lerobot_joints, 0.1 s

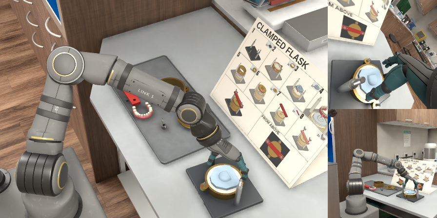R joints 126 -46 98 109 36 35 18, 500 -142 81, -2 -2 -100, 57 -82 1, 81, tips 13 -9 104, 18 89 104, 3 89 105. Torso joints 529. Base. Camera 27 -698 1038, 32 62 -72, 89 -46 0
{"j1.pos": 126.3, "j2.pos": -46.2, "j3.pos": 98.3, "j4.pos": 109.0, "j5.pos": 36.0, "j6.pos": 35.2, "j7.pos": 18.5, "grip.pos": 100, "thumb_x.pos": 12.6, "thumb_y.pos": -8.6, "thumb_z.pos": 103.6, "index_x.pos": 18.2, "index_y.pos": 88.9, "index_z.pos": 104.2, "middle_x.pos": 3.2, "middle_y.pos": 88.5, "middle_z.pos": 104.9, "t1.pos": 529.0, "forward.pos": 0.0, "left.pos": 0.0, "turn_left.pos": 0.0}

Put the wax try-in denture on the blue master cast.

{"j1.pos": 121.0, "j2.pos": -37.4, "j3.pos": 91.5, "j4.pos": 106.8, "j5.pos": 31.1, "j6.pos": 39.7, "j7.pos": 10.6, "grip.pos": 100, "thumb_x.pos": 12.7, "thumb_y.pos": -9.7, "thumb_z.pos": 104.1, "index_x.pos": 18.1, "index_y.pos": 87.8, "index_z.pos": 104.9, "middle_x.pos": 3.2, "middle_y.pos": 87.5, "middle_z.pos": 105.7, "t1.pos": 529.0, "forward.pos": 0.0, "left.pos": 0.0, "turn_left.pos": 0.0}
